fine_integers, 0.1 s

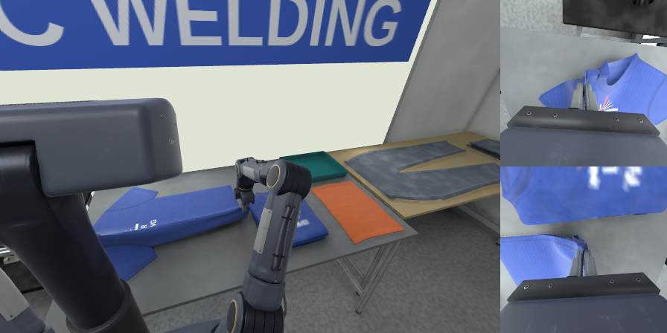R 535 -318 921, 6 0 -100, -100 -1 -6, 3. L 533 297 920, 7 0 -100, 100 1 7, 4. Base. Camera -175 -94 1614, 80 -28 -54, -31 -95 3
53509,-31849,92063,-21967,21803,-660,348,53346,29659,91978,21769,21976,694,387,0,0,0

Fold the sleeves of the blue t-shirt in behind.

53621,-31909,95831,-21846,21713,-838,0,53451,29665,95826,21710,21884,916,0,-3,-9,-2
